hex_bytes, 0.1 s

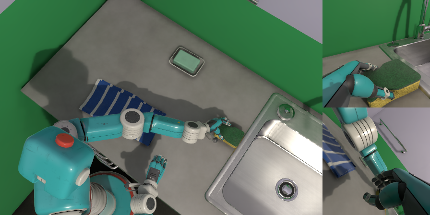R -7 1088 196, 18 84 52, 27 -55 79, 24, tips 10 14 82, 13 47 83, 3 48 82, -8 48 80, -19 50 72. L 246 1157 323, 65 71 -27, -47 10 -88, 50, tips 11 -3 84, 14 -63 84, 3 -64 83, -8 -64 80, -18 -64 70. Camera 2091, 1 94 34, 100 -1 0

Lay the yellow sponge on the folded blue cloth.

7FA7FE8028008008009FB80080080080080080080080080080080080080080080085680C78580080080076F800800800800800800800800800800800800800800800
